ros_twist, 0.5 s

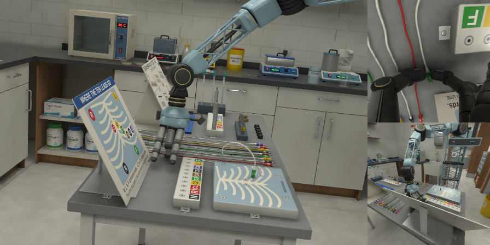R 705 -351 807, 4 11 -99, 31 94 12, 7, tips 0 -17 158, 30 124 157, 0 13 161, -30 125 157. Camera 908 1138 1298, -15 -96 -24, -99 13 9

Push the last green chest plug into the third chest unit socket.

twist: {linear: {x: 0.000, y: 0.000, z: 0.027}, angular: {x: 0.00, y: 0.00, z: 0.00}}
gripper: {position: 0.000}
thumb: {thumb_x: 0.000, thumb_y: 0.007, thumb_z: -0.002}
index: {index_x: 0.000, index_y: -0.009, index_z: 0.007}
middle: {middle_x: 0.000, middle_y: -0.015, middle_z: -0.005}
ring: {ring_x: 0.000, ring_y: -0.015, ring_z: 0.012}
